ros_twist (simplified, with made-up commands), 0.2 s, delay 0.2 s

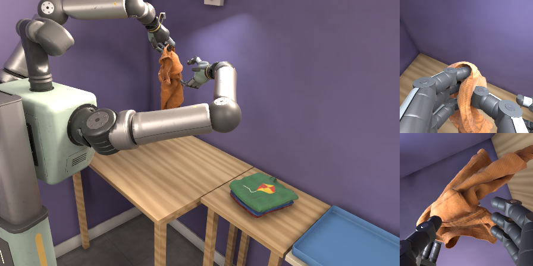R 636 -182 446, 37 89 -26, -40 -10 -91, 69, tips 0 -44 145, 23 43 147, 0 43 147, -23 42 147. L 649 -65 533, 74 4 -67, 8 -100 3, 0, tips 0 5 143, 23 -2 144, 0 -13 147, -23 -3 144. Base. Camera -514 -851 788, 80 41 -43, 48 -87 6

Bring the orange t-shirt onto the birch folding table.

right_twist: {linear: {x: 0.031, y: 0.038, z: 0.004}, angular: {x: -0.06, y: -0.41, z: 0.20}}
right_gripper: {position: 0.070}
right_thumb: {thumb_x: 0.000, thumb_y: 0.000, thumb_z: 0.000}
right_index: {index_x: 0.000, index_y: 0.000, index_z: 0.000}
right_middle: {middle_x: 0.000, middle_y: 0.000, middle_z: 0.000}
right_ring: {ring_x: 0.000, ring_y: 0.000, ring_z: 0.000}
left_twist: {linear: {x: 0.000, y: 0.000, z: 0.000}, angular: {x: 0.00, y: 0.00, z: 0.00}}
left_gripper: {position: 0.000}
left_thumb: {thumb_x: 0.000, thumb_y: 0.000, thumb_z: 0.000}
left_index: {index_x: 0.000, index_y: 0.000, index_z: 0.000}
left_middle: {middle_x: 0.000, middle_y: 0.000, middle_z: 0.000}
left_ring: {ring_x: 0.000, ring_y: 0.000, ring_z: 0.000}
cmd_vel: {linear: {x: 0.000, y: 0.000}, angular: {z: 0.00}}
